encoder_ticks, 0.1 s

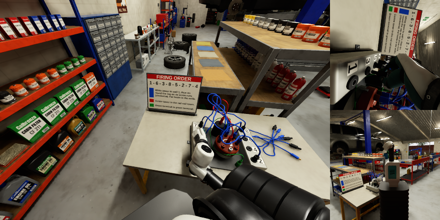R joints -32 27 124 -39 -64 14, 290 -447 140, 2 -81 -59, 100 -1 6, 5, tips 15 34 124, 15 63 125, 6 45 63, -10 43 56, -22 42 51. Torso joints 435. Base. Head -30 42. Camera 62 -47 725, 64 -37 -67, -50 -87 0
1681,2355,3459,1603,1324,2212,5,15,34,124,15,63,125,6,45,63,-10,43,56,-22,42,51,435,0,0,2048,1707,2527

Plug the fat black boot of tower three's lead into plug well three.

1704,2306,3430,1550,1338,2159,0,21,74,101,24,20,99,6,45,63,-10,43,56,-21,41,51,435,0,0,2048,1707,2527
